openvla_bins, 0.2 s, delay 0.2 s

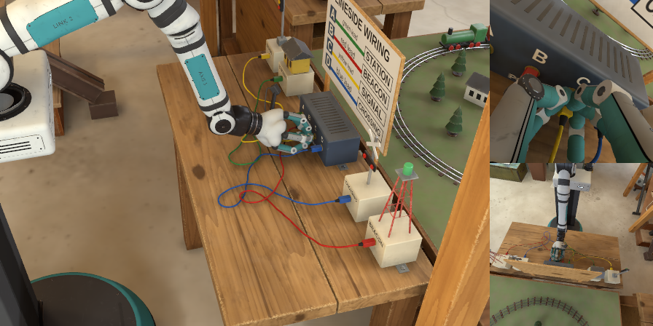R 167 -75 1548, 90 15 40, 8 85 -52, 6, tips 0 -10 141, 3 -1 137, 7 7 140, -1 13 142, -10 -9 142. Base. Camera 997, 0 -76 -65

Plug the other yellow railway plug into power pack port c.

129 128 128 128 128 128 23 128 128 128 128 128 128 128 128 128 128 128 128 128 128 128 128 128 128
